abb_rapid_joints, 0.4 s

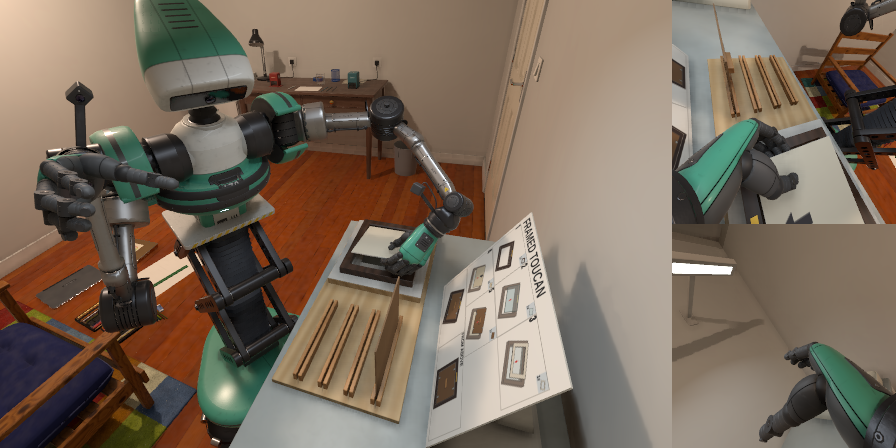R joints 46 17 9 139 15 -81 76, 507 -249 1288, 83 54 -12, 55 -76 35, 96, tips 15 -12 123, 21 106 124, 4 106 125, -13 107 122, -28 104 102. L joints 108 52 -124 74 -36 82 141, 438 266 873, -73 -3 -68, -36 87 34, 32, tips 15 -23 125, 21 -70 126, 4 -70 125, -12 -71 122, -27 -73 109. Torso joints 224. Base. Camera 922 -287 1463, -65 51 -56, 64 77 -4
T_ROB_R: MoveAbsJ [45.7,16.8,9.5,139.3,15.5,-80.7,76.2], vmax, fine, tool0;
T_ROB_R: g_MoveTo 96.0;
T_ROB_R: Set_thumb [14.9,-12.0,123.1];
T_ROB_R: Set_index [21.1,105.7,124.2];
T_ROB_R: Set_middle [4.0,106.3,125.3];
T_ROB_R: Set_ring [-12.5,106.7,121.6];
T_ROB_R: Set_little [-28.1,104.4,102.2];
T_ROB_L: MoveAbsJ [108.0,51.6,-124.1,74.1,-36.3,82.2,140.7], vmax, fine, tool0;
T_ROB_L: g_MoveTo 32.5;
T_ROB_L: Set_thumb [15.3,-22.7,124.7];
T_ROB_L: Set_index [20.7,-70.5,125.6];
T_ROB_L: Set_middle [3.8,-69.9,125.0];
T_ROB_L: Set_ring [-12.5,-71.1,121.7];
T_ROB_L: Set_little [-27.2,-72.8,109.4];
Set_torso [224.4];
Set_base [0.0,0.0,0.0];

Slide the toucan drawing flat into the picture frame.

T_ROB_R: MoveAbsJ [45.7,16.8,9.5,139.4,15.4,-80.7,76.2], vmax, fine, tool0;
T_ROB_L: MoveAbsJ [109.3,49.8,-123.0,72.8,-35.5,83.7,142.7], vmax, fine, tool0;
T_ROB_L: g_MoveTo 32.7;
T_ROB_L: Set_thumb [15.4,-22.8,124.7];
T_ROB_L: Set_index [20.7,-70.0,125.6];
T_ROB_L: Set_middle [3.8,-70.0,125.0];
T_ROB_L: Set_ring [-12.4,-71.1,121.7];
T_ROB_L: Set_little [-27.1,-72.9,109.4];
Set_base [0.0,0.1,0.0];
